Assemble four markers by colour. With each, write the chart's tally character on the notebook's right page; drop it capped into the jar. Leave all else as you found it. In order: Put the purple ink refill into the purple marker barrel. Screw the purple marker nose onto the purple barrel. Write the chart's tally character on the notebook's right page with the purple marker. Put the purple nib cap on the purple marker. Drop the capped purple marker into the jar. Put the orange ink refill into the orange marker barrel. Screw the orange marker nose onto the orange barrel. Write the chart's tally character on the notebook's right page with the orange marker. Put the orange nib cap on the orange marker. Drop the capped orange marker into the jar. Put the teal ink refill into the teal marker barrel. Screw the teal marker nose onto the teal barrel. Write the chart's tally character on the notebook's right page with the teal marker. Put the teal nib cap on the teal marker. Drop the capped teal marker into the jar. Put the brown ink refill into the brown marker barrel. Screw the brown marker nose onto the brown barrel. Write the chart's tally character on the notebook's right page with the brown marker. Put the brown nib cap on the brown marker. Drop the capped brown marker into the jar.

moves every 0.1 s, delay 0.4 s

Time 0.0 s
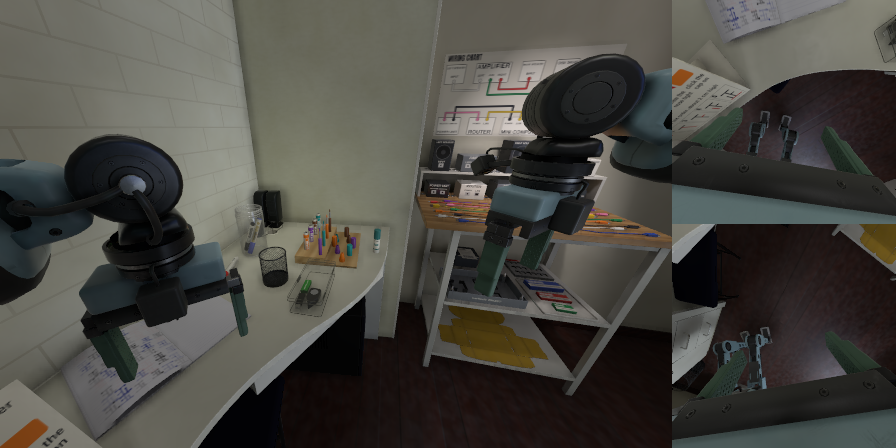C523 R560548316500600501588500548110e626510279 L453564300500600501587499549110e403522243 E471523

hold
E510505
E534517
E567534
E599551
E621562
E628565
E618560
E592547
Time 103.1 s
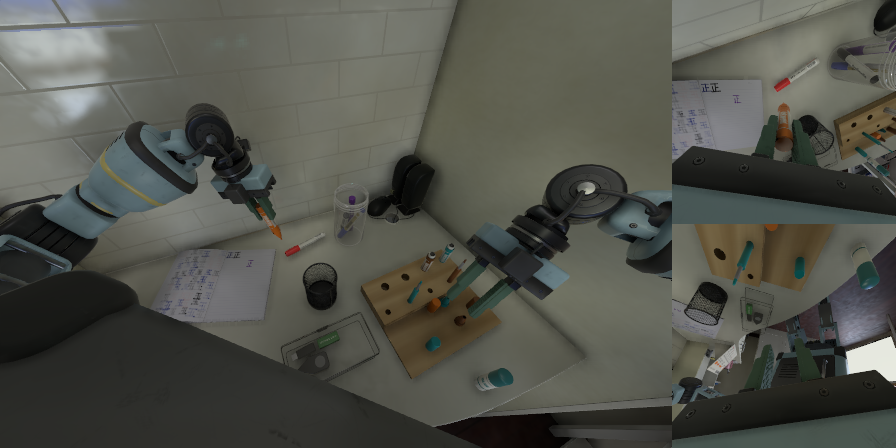C548 R551592289449579465578525442030e623538247 L453601343517599501598484486019e382569300 E519548

R505517510512486495500 L498513500500498503500
R506517510512486495500 L500507500
R505517510512486495500e497498504
R505516510513486495500
R505516510513486495500
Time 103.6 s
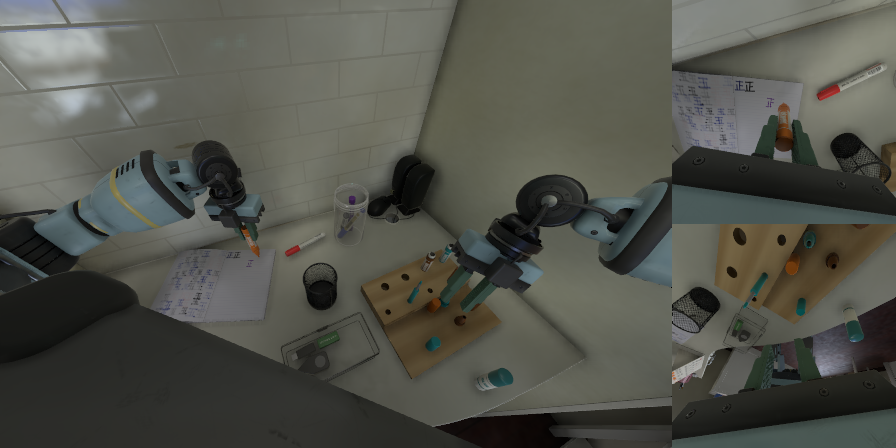C548 R553601294464589472591527468030e620539250 L442615342501600500600499492019e380570297 E519548

R505516510512486495500
R505516511512486495500
R504516511512487495500
R504517509512487495500
R503517508512486495500
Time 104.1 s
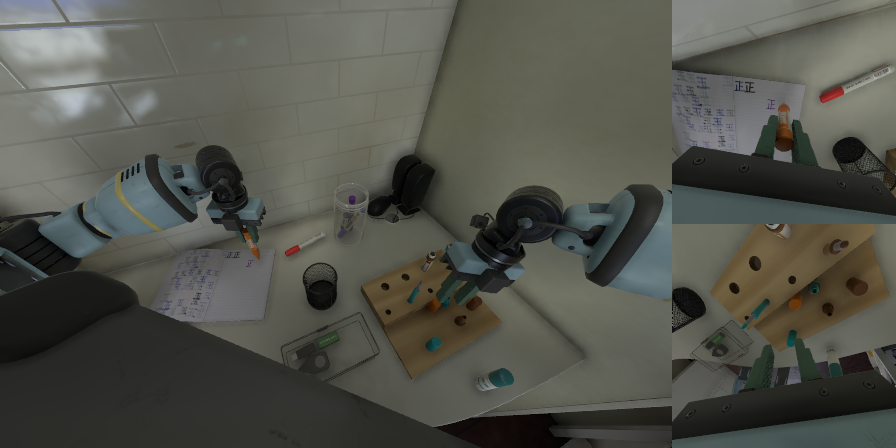C548 R556610299479597486598521500030e619539252 L442616342500600500600500493019e381571297 E519548

R503517507512486495500
R501514504510488496500
R501510502508492497500
R500505501504496499500
R500502500
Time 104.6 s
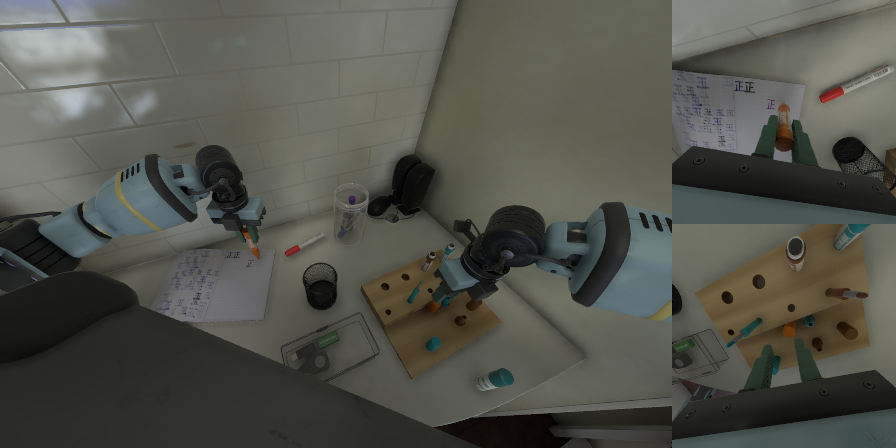C548 R559619305490599504595508529030e618542253 L442616342500600500600500493019e381571297 E519548

R500500500500500500500e499496501
hold
hold
hold
hold
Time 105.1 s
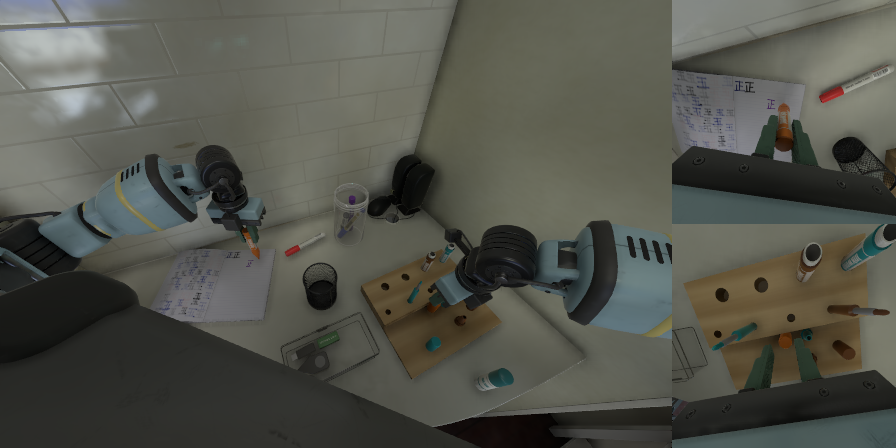C548 R559624306493599514591500542030e619544252 L442616342500600500600500493019e381571297 E519548

L500501500
L500503500
L500504499
L500504500
L500503500
L500503500
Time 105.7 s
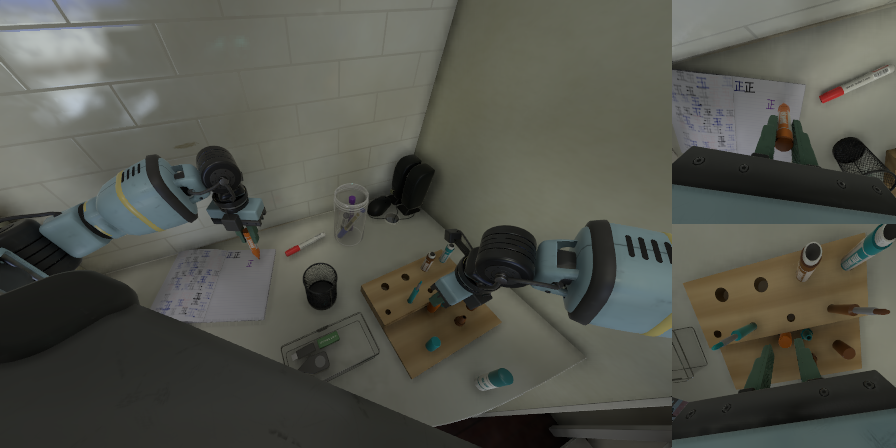C548 R559624306493599514591500542030e618543252 L442617342500600500600500493019e381571297 E519548

L500504500
L500505500
L500500500
hold
hold
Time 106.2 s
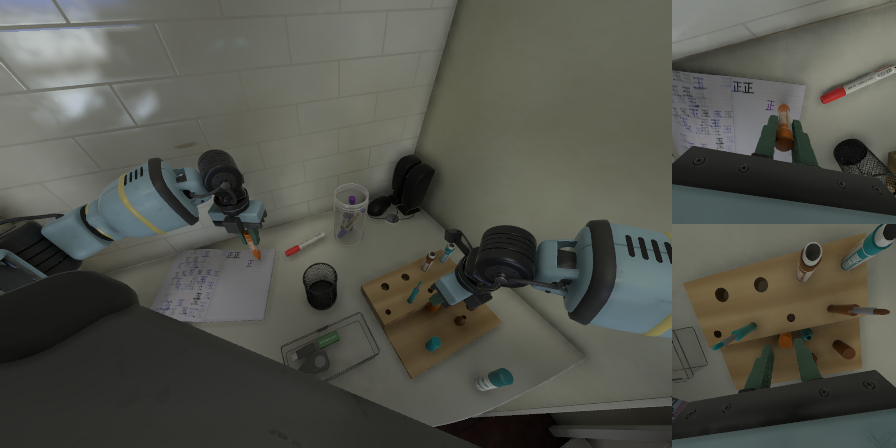C548 R559624306493599514591500542030e618543252 L442619342500600500600500493019e381571297 E519548

hold
hold
hold
hold
L500501500
hold
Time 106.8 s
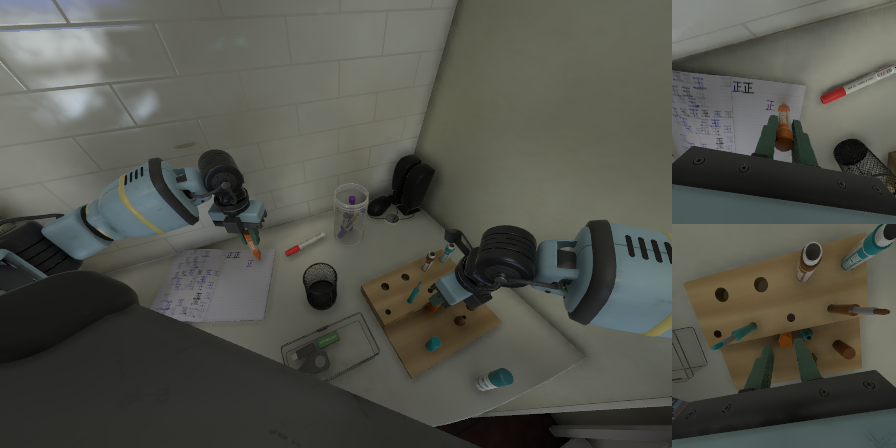C548 R559624306493599514591500542030e618543252 L442618342500600500600500493019e381571297 E519548

hold
R500502500 L503501500
R500504500 L506501500
R500507500 L508501500
R500509500 L508501500
R500511500 L505499500
R500511500 L502497500
R500511500 L497498500
R500511500 L494499500
R500511500 L495502500
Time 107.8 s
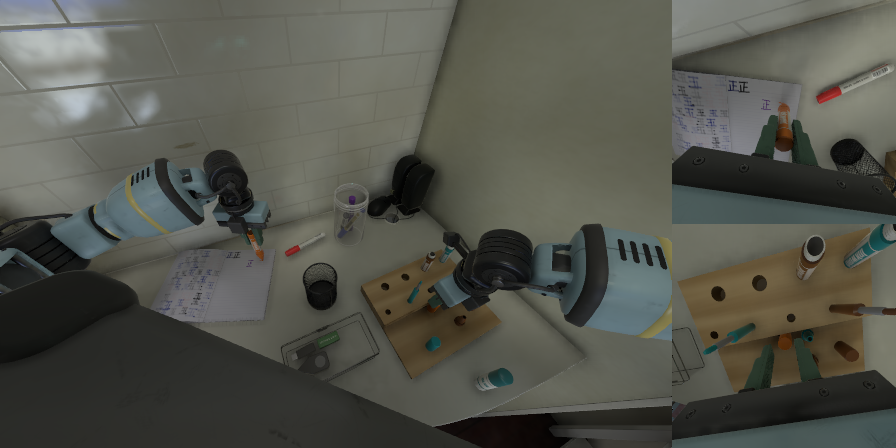C548 R559627306493599514591500542030e618544253 L445618342500600500600500493019e383572298 E519548

R500509500 L499503500
R500507500 L501502495
R500505500 L501501490
R500503500 L500501488
R500501500500500500470 L500501489
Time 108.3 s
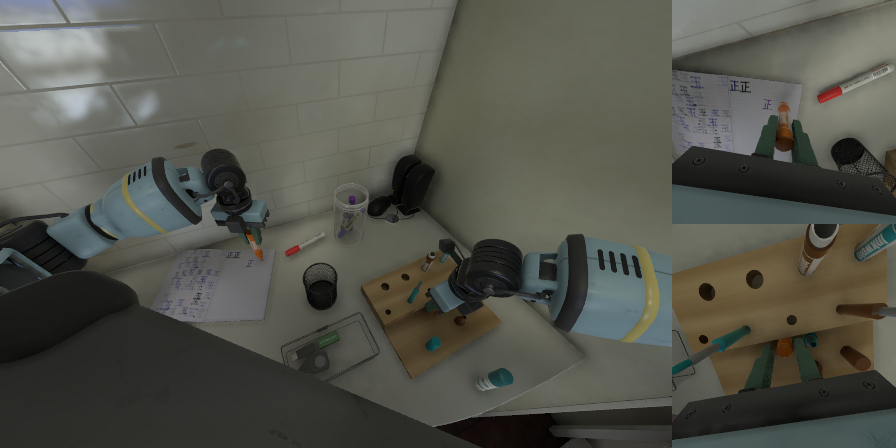C548 R559633306493599514591500542030e617548253 L444618342500600500600500493019e382572297 E519548

L500499493
L500497499
L500498506
L500499510
L500502507
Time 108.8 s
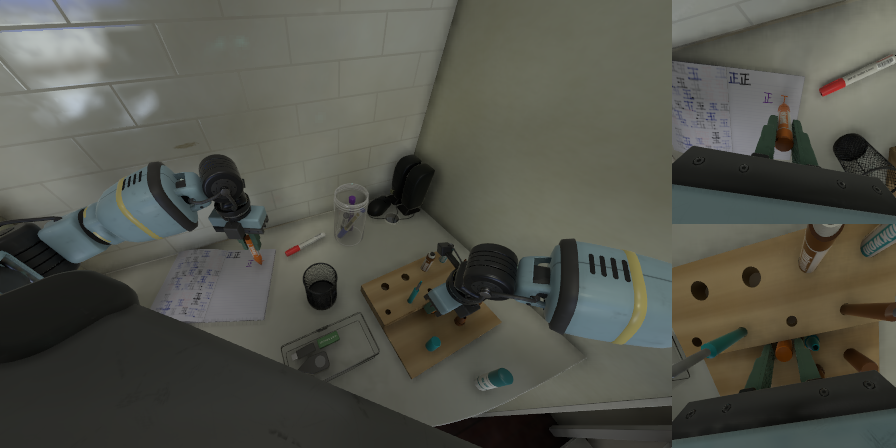C548 R559635306493599514591500542020e617549254 L444618337500600501600500493019e380571295 E519548

L500503503
L503502500
L505501500
L504499500
R500499500 L501497500
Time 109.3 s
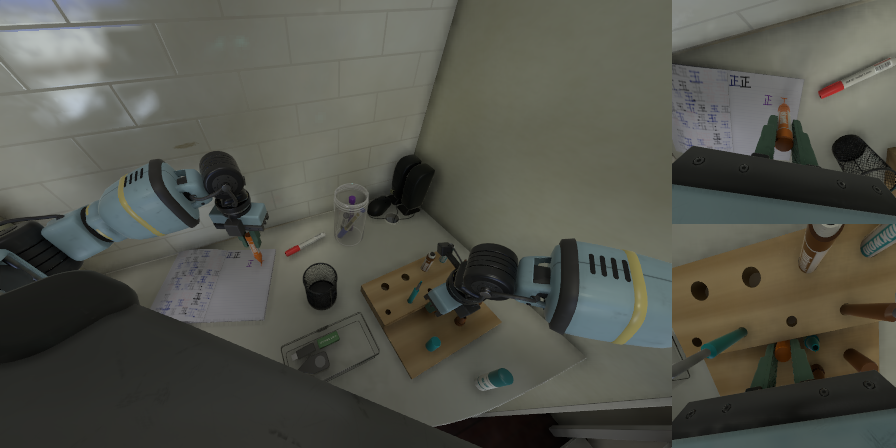C548 R559635306493599514591500542019e617549254 L444618340500600500600500493019e381572296 E519548

R500496500 L495498500
R500494500 L490499501
R500493500 L492502501
R500492500 L497504500
R500490500 L500503497
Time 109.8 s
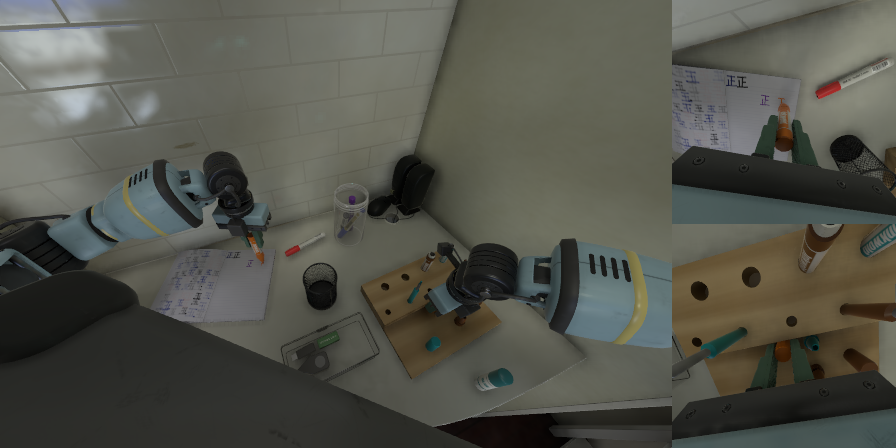C548 R559635306493599514591500542019e617549254 L445618340500600500600500493019e382572297 E519548

R500489500 L500501494
R500488500 L500501492
R500489500 L500501493
R499490500 L500499496
R500491500 L500497498
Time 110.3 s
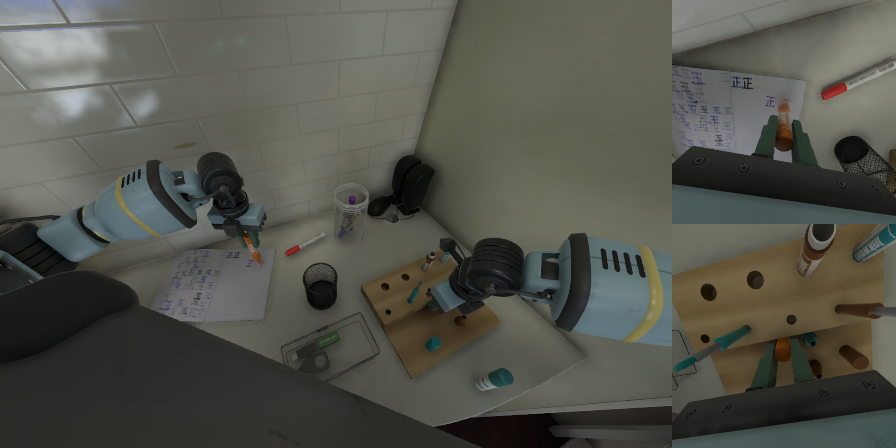C548 R559631306493599514591500542019e618547253 L443618340500600500600500493019e380571296 E519548

R500492501 L498498500
R500494501 L496499500
R500496500 L497502500
R500497500 L500503500
L505503500
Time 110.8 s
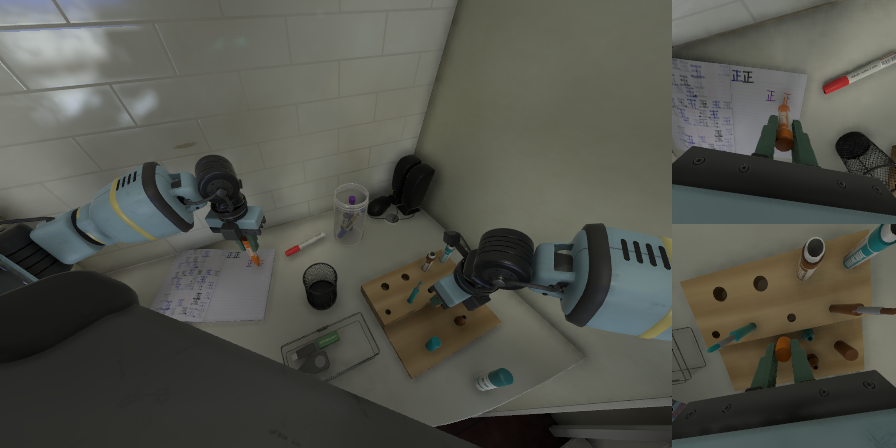C548 R559624306493599514591500542019e619544252 L443618337500600500600500493019e378570295 E519548

L509501500
L512501501
L511501501
L507499500
L502496500
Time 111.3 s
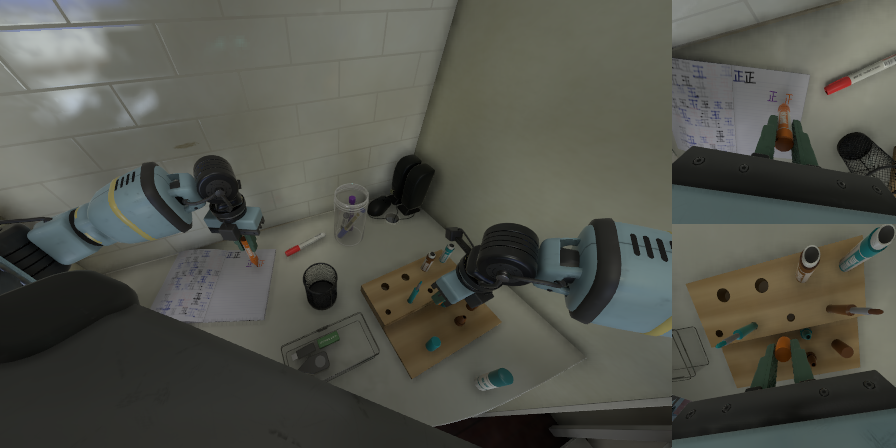C548 R559623306493599514591500542019e619543252 L443618337500600500600500493019e379571295 E519548

L500492500
L499488502
L495481515
L492476526
L495483519
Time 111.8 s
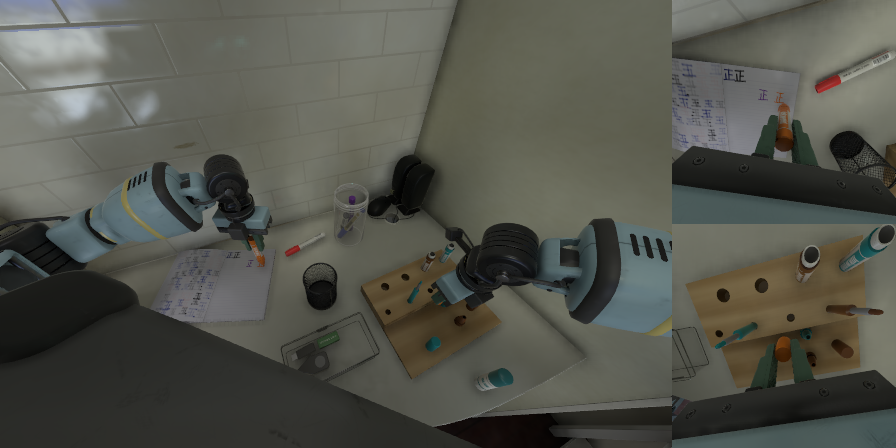C548 R559623306493599514591500542019e619543252 L447617337500600500600500493019e382572297 E519548

L498495507
hold
hold
hold
R499496499498502502500 L507495497498500497500
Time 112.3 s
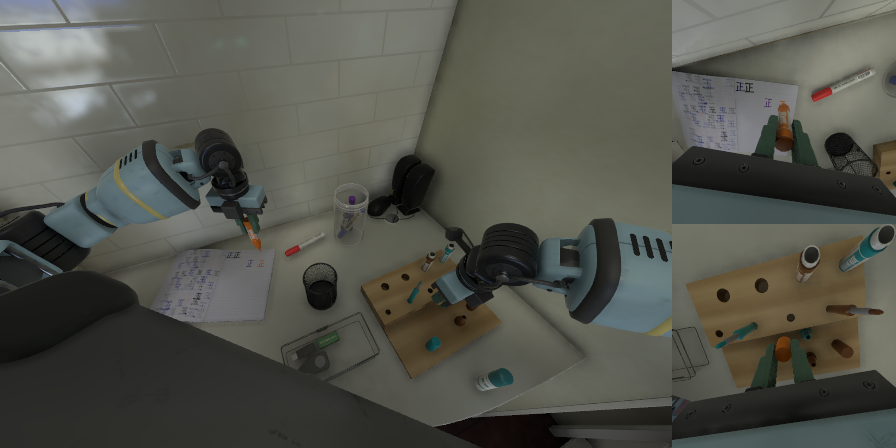C548 R559623306493599514591500542019e619543252 L444609344501600500600499493019e383569300 E519548

R498492498496505505500 L515490493497500492500
R497487497494509508500e503494496 L523484490496500487500
R496483496491511509500 L528479487494500484500
R496481497491512510500 L532477486494500483500
R496482497491512511500 L532477486494500482500
